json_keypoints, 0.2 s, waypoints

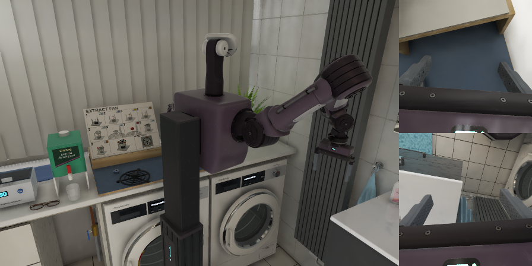R 366 -340 245, 0 0 -100, -9 100 0, 110. L 229 742 54, -60 17 -78, 43 90 -13, 110. Base. Camera -582 -763 739, 56 75 -34, 80 -60 0
{"right": {"points": [366.1, -340.1, 364.7, 371.7, -404.7, 244.6, 359.4, -275.3, 244.8]}, "left": {"points": [301.2, 720.9, 147.6, 256.5, 799.9, 45.7, 201.1, 683.5, 62.6]}, "base": [0.0, 0.0, 0.000]}

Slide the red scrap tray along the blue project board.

{"right": {"points": [366.3, -340.1, 364.7, 371.9, -404.7, 244.6, 359.6, -275.3, 244.8]}, "left": {"points": [283.7, 725.3, 143.8, 223.5, 807.7, 53.2, 188.4, 682.5, 56.0]}}
